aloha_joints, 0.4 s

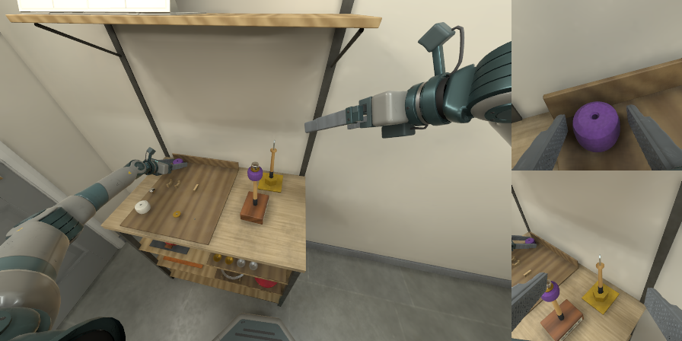R joints 82 48 -43 140 -106 89 62, 538 -137 1302, 67 45 -59, 47 -87 -14, 128. L joints 43 51 -50 59 -79 23 -41, 824 526 872, 82 -23 -53, -27 -96 0, 78. Torso joints 781. Base. Camera 138 10 1511, 72 8 -69, 11 -99 0
[0.757, 0.889, -0.866, 1.021, -1.384, 0.408, -0.714, 0.61, 1.437, 0.837, -0.759, 2.450, -1.853, 1.549, 1.085, 1.00, 0.781, 0.000, 0.000, 0.000]

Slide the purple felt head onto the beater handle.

[0.759, 0.886, -0.866, 1.016, -1.385, 0.409, -0.714, 0.35, 1.437, 0.837, -0.759, 2.450, -1.853, 1.548, 1.085, 1.00, 0.781, 0.000, 0.000, 0.000]
